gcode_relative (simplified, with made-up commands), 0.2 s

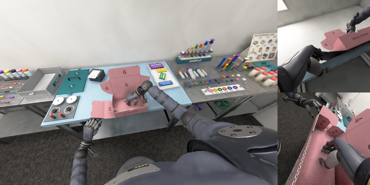R 517 -108 876, 1 0 -100, 33 94 1, 22, tips 15 29 123, 21 65 124, 4 67 125, -13 70 122, -28 72 110. L 474 148 853, 76 -61 -24, -22 12 -97, 33, tips 15 -23 125, 21 -71 125, 4 -70 125, -12 -72 122, -27 -74 109. Base. Head -19 50. Camera 120 -25 1492, 61 -21 -76, -33 -94 0

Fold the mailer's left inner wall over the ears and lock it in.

T1 G91 G1 X0.0 Y0.0 Z0.0 A0.0 B0.0 C0.0 S28.8
T1 M100 (thumb) 0.0 -1.2 0.2
T2 G91 G1 X3.9 Y-1.7 Z23.1 A3.7 B4.6 C-5.1 S33.6
